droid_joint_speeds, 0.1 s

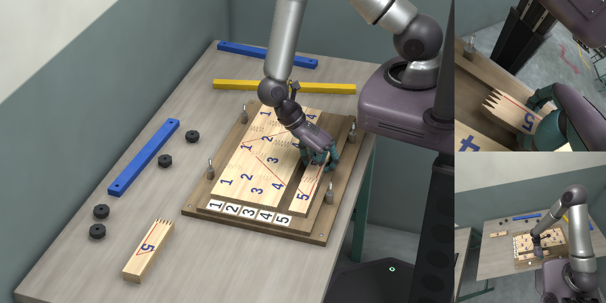R joints -7 57 35 117 -16 49 -137, 226 179 37, -1 -1 -100, -99 -16 1, 37, tips 16 20 124, 24 72 126, 7 73 125, -10 43 56, -22 42 51. Torso joints 785. Base. Camera -317 1562 1148, 41 -70 -59, -87 -49 -2

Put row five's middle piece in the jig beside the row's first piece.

[0.00, 0.00, 0.00, 0.00, 0.00, 0.00, 0.00, 0.55, -0.003, -0.023, 0.001, 0.001, 0.024, 0.001, -0.004, 0.024, 0.002, 0.000, 0.000, 0.000, 0.000, 0.000, 0.000, 0.000, 0.000, 0.000, 0.00]
